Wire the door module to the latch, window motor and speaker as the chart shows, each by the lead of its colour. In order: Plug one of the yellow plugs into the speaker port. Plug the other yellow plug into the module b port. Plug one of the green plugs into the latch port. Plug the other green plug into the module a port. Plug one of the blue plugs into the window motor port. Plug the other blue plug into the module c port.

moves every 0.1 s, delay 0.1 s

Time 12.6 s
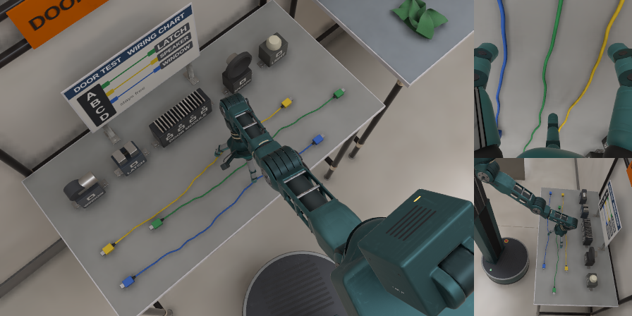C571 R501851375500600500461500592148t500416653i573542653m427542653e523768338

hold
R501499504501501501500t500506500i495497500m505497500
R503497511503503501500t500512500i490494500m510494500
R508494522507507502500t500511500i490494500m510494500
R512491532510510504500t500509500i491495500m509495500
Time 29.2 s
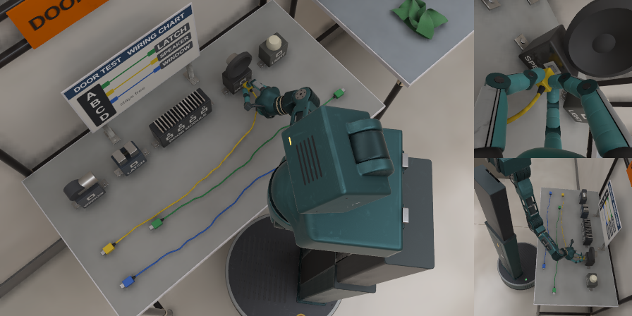C571 R506845436446542573557454568009t500479651i501501649m486508652e535796343

R497500504t499523488i490493493m526480479
Rt499525485i487492490m529478475
Rt499528484i484490488m531477472
Rt499529482i483489486m533476470
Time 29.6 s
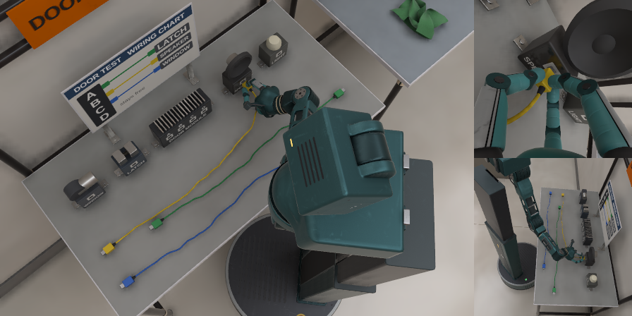C571 R506845436446542573557455569009t500479651i501500649m486508652e535796344

R498501503t499529483m533476470
R496501504t499528483i483490487m533476470
R494502507t499528483m533476470
R492502509t499528483i484490487m533476470
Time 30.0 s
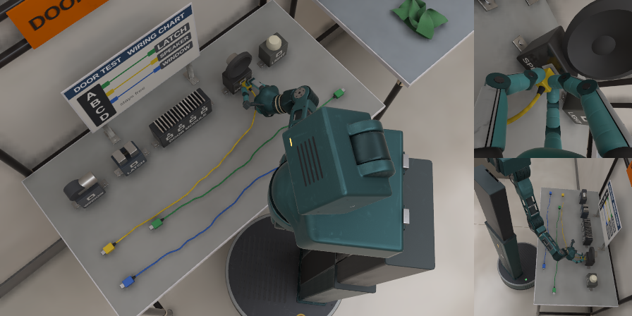C571 R506845437446541573557455568009t500479651i501500649m486508652e535795345

R490503511t499528483i484490488m533476470
R490503511t499528483i484490488m533476469
Rt499528483i484490488m533476469
R496502505t500526486i475486475m533481473
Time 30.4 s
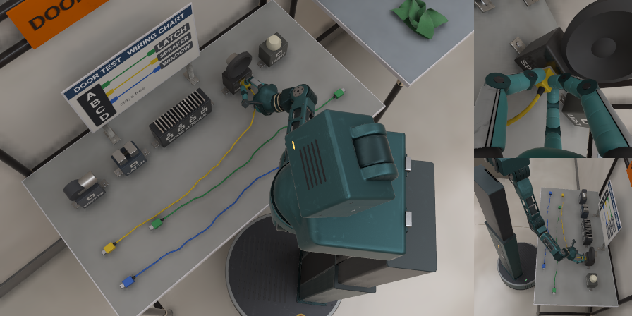C571 R505846438445541573557455569008t500479651i501500649m486508652e535794347

R499501502
R501500499
R502500497
hold
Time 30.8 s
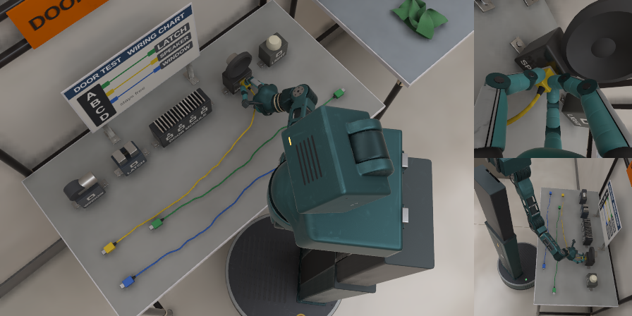C571 R505845438445541573557454568008t500479651i500500649m486508652e535795346

Rt500521489i481489483m528484480
hold
Rt500524487i479488480m531482476
Rt500519490i482490484m525485482
R500500499t500507497i494496495m509495495
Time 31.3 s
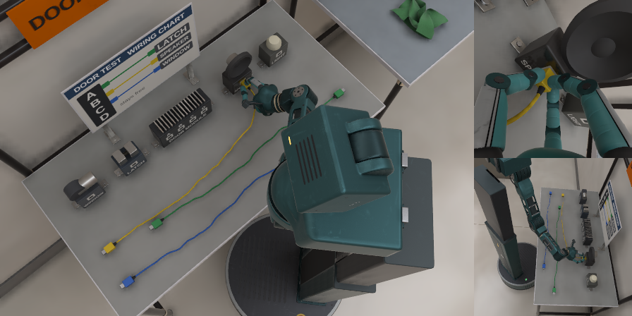C571 R505845438445541573557454568009t500479651i500500648m486508652e535795346

R500500500t500499500i501500500m499500500
Rt500499500i501501500
R501499499t500499500i502501500m499501500
R506493493t500498500i502501500m499501500
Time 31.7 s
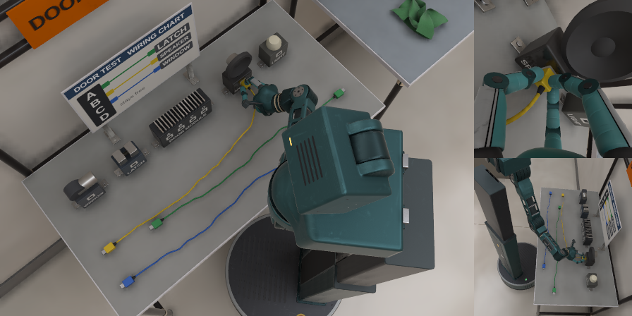C571 R505845438445541573557454568013t500476652i502501649m484509653e535795346

R511486486t500494500i507504501m494503499
R514481480t500487500i519511503m489506499
R511479476500499500500t500483501i527515504m485508500
R501480468500495500500t500488501i523513503
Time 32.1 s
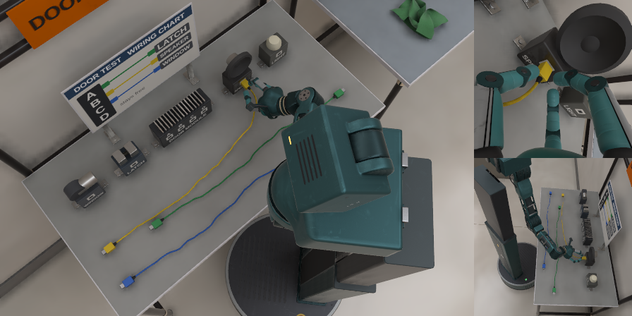C571 R509839432446542573557455569033t500467652i512507650m477513652e535798339

R488485460500491500500t500495500i515509501
R473493456500487499500t500501500
R462500454500485499500t500503500
R458503454500484499500t500503500
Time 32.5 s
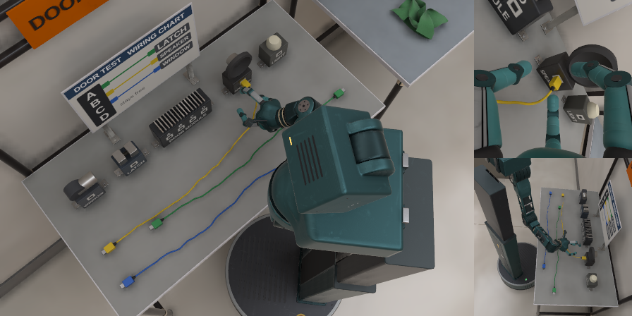C571 R502834415437543564546454576059t500460652i531518652m468518653e533802328

R457503453499483499500
R458502453499483499500
R458503454500483500500t500501500
R458504453500483500500
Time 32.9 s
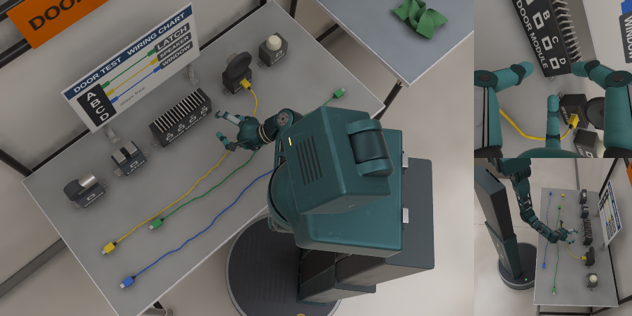C571 R483836395424545548526454585058t500462652i532519652m468518653e528805318

R458503453500482499500
R458503453500482499500
R459503454499482499500
R459503454499481499500
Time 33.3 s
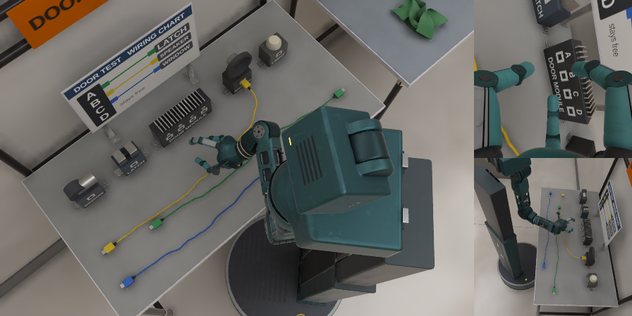C571 R465837375416546527504454589058t500463652i532519652m468518653e526806311

R458503454500480499500
R458503454500480500500
R458503454499480500500
R458503454499480499500
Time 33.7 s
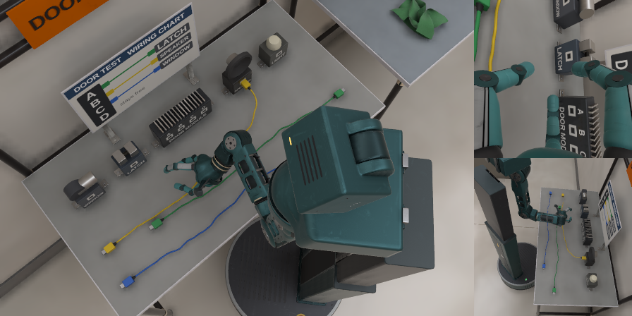C571 R447838355412547503478454586058t500463652i532519652m468518653e524806310

R458503454500479499500
R458503454500479499500
R458504455499480499500
R459506457499481499500
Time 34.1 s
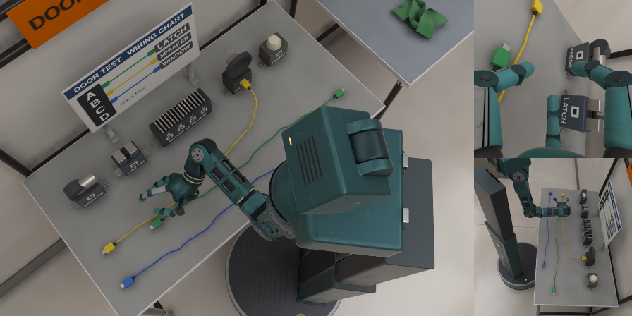C571 R429840335416549477453455576058t500463652i532519652m468518653e518805314

R461509459500481499500
R464512462500483499500
R467514466500485499500
R473514472500487499500
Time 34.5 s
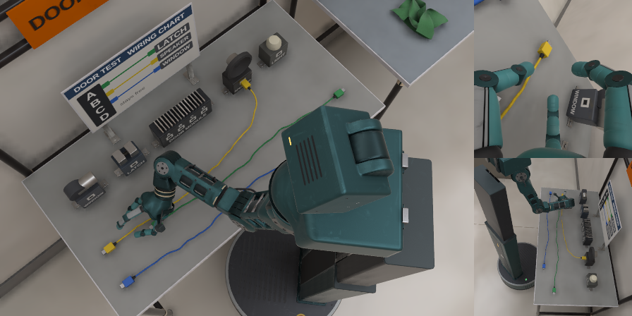C571 R413844318425550457435456562058t500463652i532519652m468518653e504801319

R480511479500490500500
R489506488500495500500
R497502496
hold
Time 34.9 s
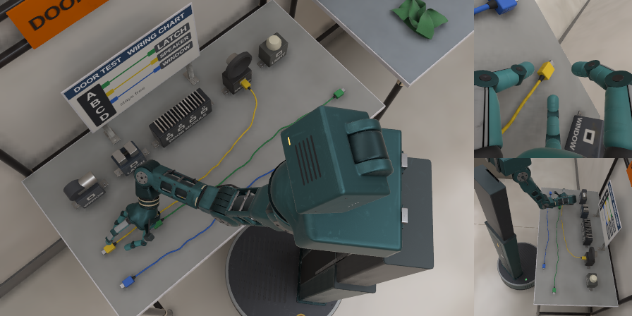C571 R406848310431550448428457554058t500463652i532519652m468518653e492796321

hold
hold
hold
R493503496500499500500t500505500i496498500m504497500
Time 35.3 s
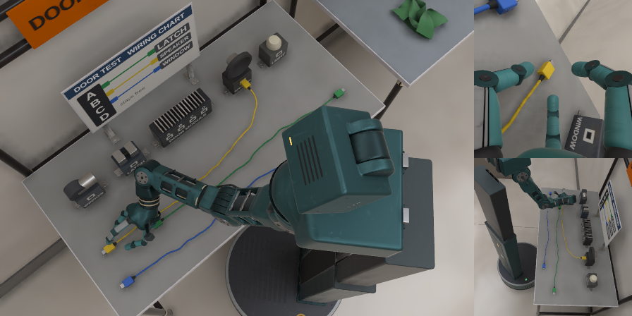C571 R406848310431550448428457554058t500463652i532519652m468518653e492796322

R486506493500497500500
R482510491500497500500t500505500i496498500m504497500
R483513492500497500500t500505500i496498500m505497500
R488514494t500505500i496498500
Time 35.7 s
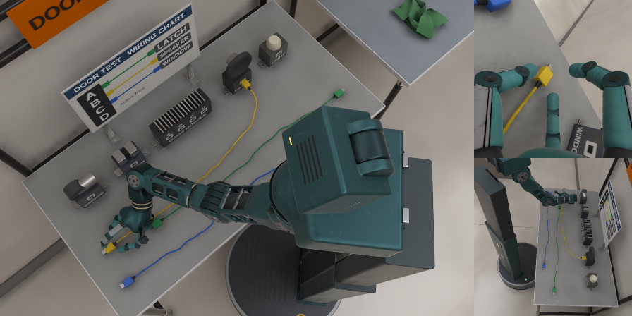C571 R401852307432550446426457552048t500468652i528516652m472516653e485793323

R494513496500499499500t500505500i496498500m504497500
R498508498t500505500i496498500m505497500
Rt500505500i496498500
Rt500505500i496498500m504498500
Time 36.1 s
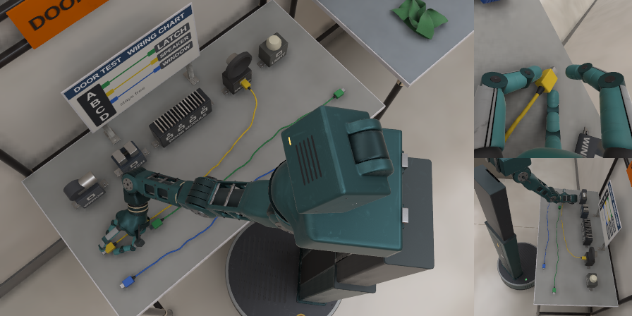C571 R398856306433550445425457551036t500475652i524514652m478513652e477786325

R500500500t500505500i496498500m504497500
Rt500505500i496498500m504497500
Rt500505500i496498500m504497500
Rt500499500i496498500m500500499
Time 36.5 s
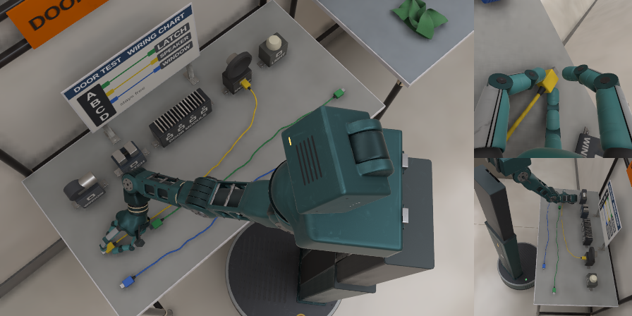C571 R398856306434550445425457551027t500480653i520511652m481511653e477786325

Ri496498500m500500499
Ri496498500
Ri496498500
Ri496498500
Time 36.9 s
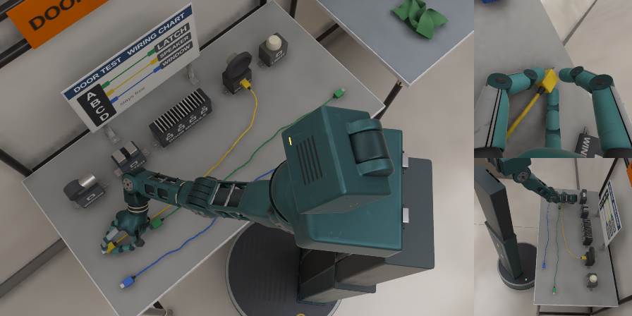C571 R398856306434550445425457551024t500478653i515509652m481511652e477787325

Ri496498500
Ri496498500
Ri496498500
Ri496497500
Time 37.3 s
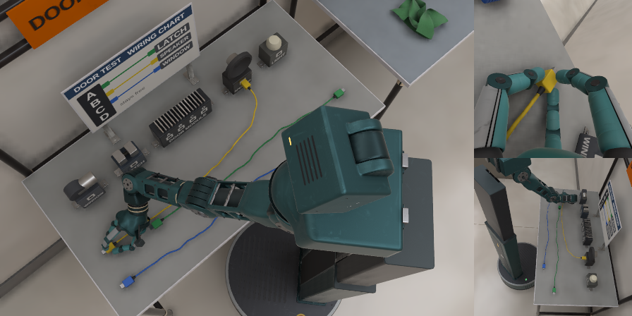C571 R398856306434550445425457551021t500478653i511506652m481511652e477787325

Ri496497500
Ri495497500
Rt500501500i499499500
Rt500512495i488493491m514492493
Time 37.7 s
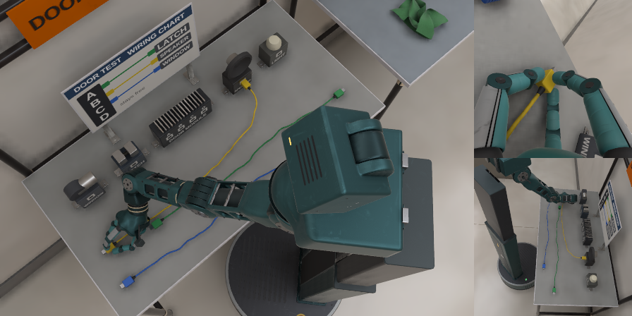C571 R398856306434550445425457551017t500478653i506504653m481511652e477787325

Rt500522489i477487480m526485484
Rt500527484i471483472m533481475
Ri476486477
R500501500500500500500t500523486i479488482m529483479
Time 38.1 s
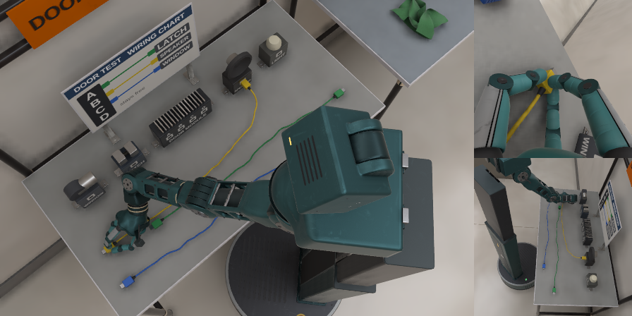C571 R398856306433550445425457551009t500482651i500500648m484509651e477786325

Rt500525485i477487480m532481476
Rm532481476
R501500501m532481476
R503492504500502500500i478487480
R506482508500505500500
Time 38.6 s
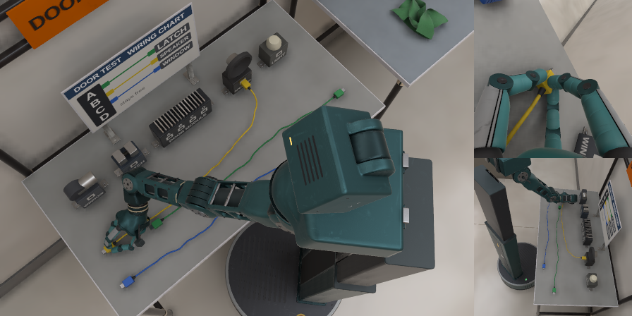C571 R398855306433550445425457551008t500482651i500500648m484509651e477787325

R513475514500509501500t500523487i481489484m529482479
R519472520500512501500t500525485i479488481m531481476
R526477527500516502500m531480475
R530486534500521502500m531480475
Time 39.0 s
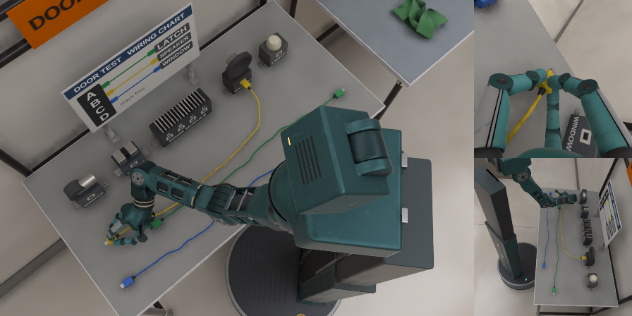C571 R403846312427550453432456559008t500482651i500500648m484509651e491796321

R534495539500524502500m531480475
R534499541500524503500m531480475
R534500540500524503500m531480475
R533500540500524503500m531480475
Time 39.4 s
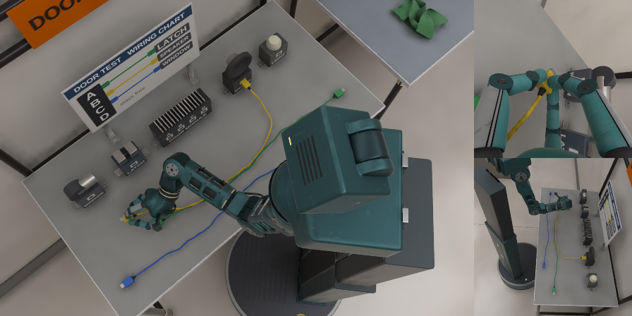C571 R416843328415548479455454577008t500482651i500500648m484509651e511804315

R533500540500525503500i479488482m531480475
R533499540500524502500m531480475
R533499539500524502500t499526485m531479475
R533500540500525502500m531479474
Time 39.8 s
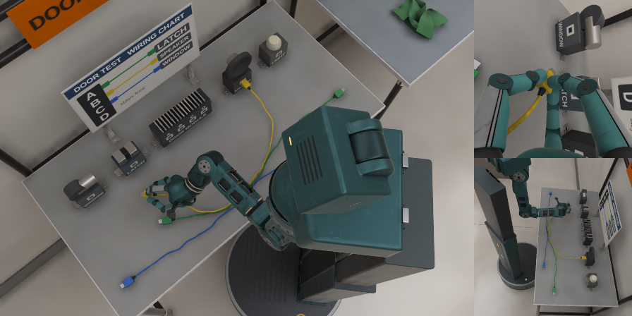C571 R431842345411545509486454587008t500482651i500500648m484509651e525806307

R532500540501525502500i480489482m531479474
R532500540501524502500t499526484i480489482m531479474
R532500540501524503500t499526484m531479474
R532500540501525503500t499526484m531479474
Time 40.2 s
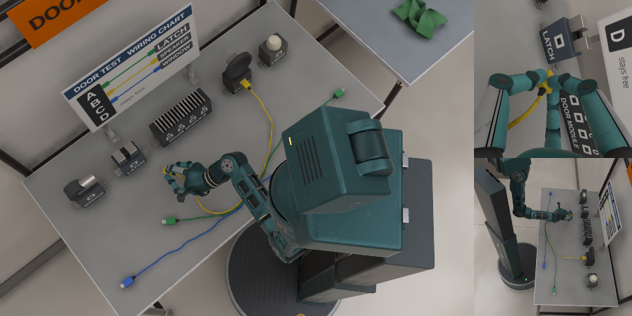C571 R445842363418542540518453587008t500482651i500500648m484509651e530806299

R530501541501524502500t499526484i480489483m531479474
R526503542500523502500t499526484i480489483m531478474
R516507537500518502500t499526484i480489483m531478474
R502510529500511501500t499526484i480489483m531478474
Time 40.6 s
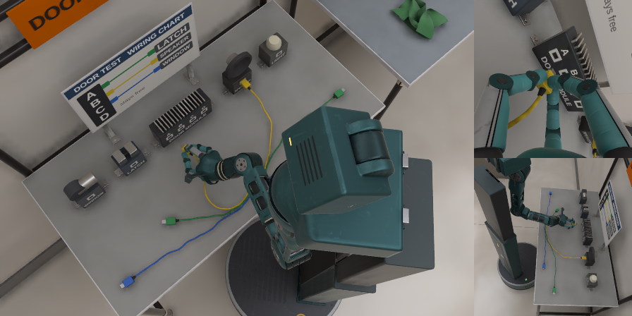C571 R459842380435539565547454575008t500482651i500500648m484509651e531805296

R494509519t499526484i480489484m531478474
R495505508t499526484i481489484m531478474
Rt499524486i483491487m529479477
Rt499519490i490495493m523482483
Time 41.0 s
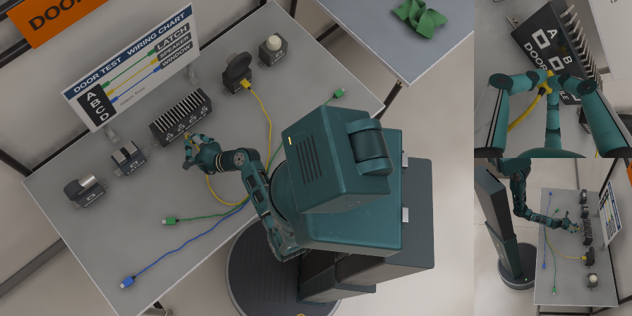C571 R459846389441539571555455570008t500482651i500500648m484509651e529806301

Rt499519490m523482483
Rt499519490i490495494m523482483
Rt499519490i490495494m523482483
R498500503t499519490i490495494m523482483
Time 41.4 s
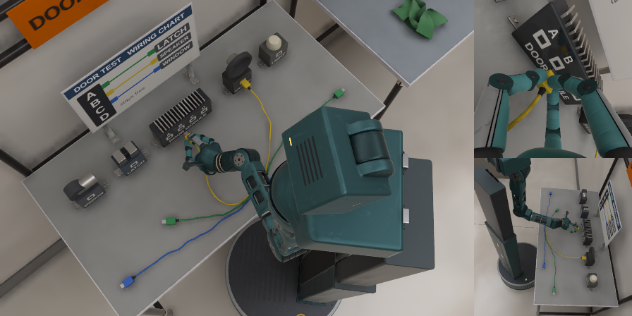C571 R459846389441538571555455570009t500482651i500500649m484509651e529806300

R496500505501500499500t499519489i490495493m523481482
R495499507t499519489i490495493m523481482
R495499507t499520489i491495494m523481482
R496500506t499520489i491496494m523481482
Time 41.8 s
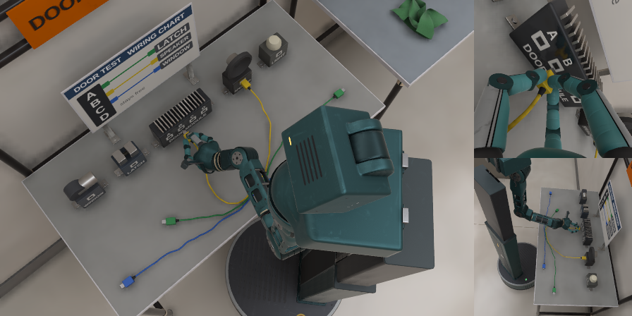C571 R457846391441538571554453570009t500482651i500500649m484509651e528806302

R496501504t499520489i491496494m523481482
R496500504t499520490m523481482
R497499504t499520490i491496495m523481482
R497500504t499520489i492496495m523481482
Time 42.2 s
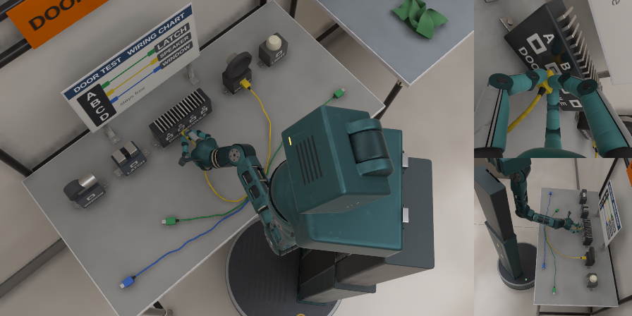C571 R456846393442538571555453570009t500482651i501500649m484509651e527806305

R496500505t499521488i490495494m525480480
Rt499524486i487493491m528478477
Rt499526484i484492488m530477473
Rt499527483i483491487m532476472
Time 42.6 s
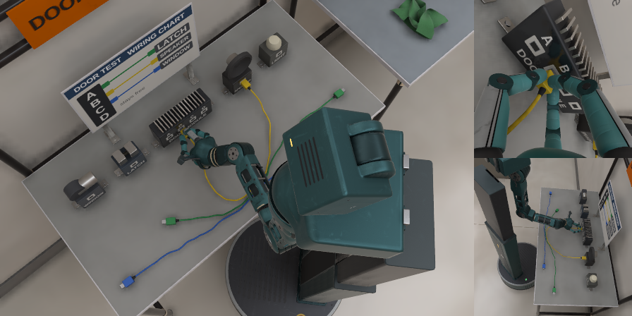C571 R455845394441539571554454570009t500482651i501500649m484509651e526806306

Rt499527483i483491487m532476471
R498501502t499527483i483491487m532476471
R496501504t499527483i484491487m532476471
R494502507t499527483i484491488m532476471
